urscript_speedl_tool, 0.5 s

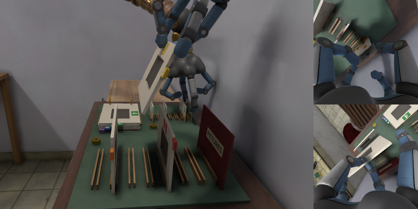R 25 35 462, -42 91 -6, 90 42 11, 0, tips 0 -9 178, 115 0 177, 0 9 178, -116 0 176. L 132 266 779, 19 98 2, -13 0 99, 85, tips 0 53 179, 35 0 132, 0 -52 179, -34 0 132. Base. Camera 1217, 2 34 94, 100 -5 0

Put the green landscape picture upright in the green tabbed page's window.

speedl(in_tool([0.000, 0.000, 0.000, 0.00, 0.00, 0.00]), a=5) # right
rq_move(255) # right
set_thumb([0.000, 0.000, 0.000]) # right
set_index([0.000, 0.000, 0.000]) # right
set_middle([0.000, 0.000, 0.000]) # right
set_ring([0.000, 0.000, 0.000]) # right
speedl(in_tool([0.031, 0.000, -0.134, 0.00, 0.07, 0.00]), a=5) # left
rq_move(164) # left
set_thumb([0.000, -0.003, 0.000]) # left
set_index([0.000, 0.000, 0.000]) # left
set_middle([0.000, 0.000, 0.000]) # left
set_ring([0.000, 0.000, 0.000]) # left
set_base([0.000, 0.000, 0.000])
